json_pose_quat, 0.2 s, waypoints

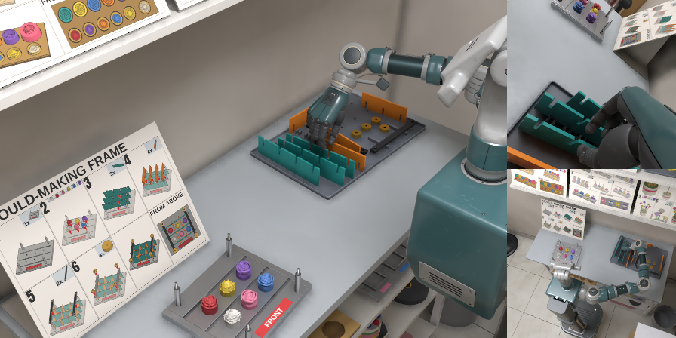R 537 -259 81, 0 3 -100, 2 100 3, 7, tips 15 31 124, 15 62 126, 6 44 75, -10 40 66, -21 39 59. Base. Camera -220 868 1034, 53 -59 -61, -75 -66 -1
{"arm": {"position": [0.537, -0.259, 0.081], "rotation": [0.001, -0.012, -1.000, -0.014], "gripper": 0.007, "thumb": [0.015, 0.031, 0.124], "index": [0.015, 0.062, 0.126], "middle": [0.006, 0.044, 0.075], "ring": [-0.010, 0.040, 0.066], "little": [-0.021, 0.039, 0.059]}, "base": [0.000, 0.000, 0.000]}

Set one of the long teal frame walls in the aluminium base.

{"arm": {"position": [0.538, -0.260, 0.066], "gripper": 0.008, "middle": [0.006, 0.044, 0.074], "ring": [-0.010, 0.040, 0.065]}}
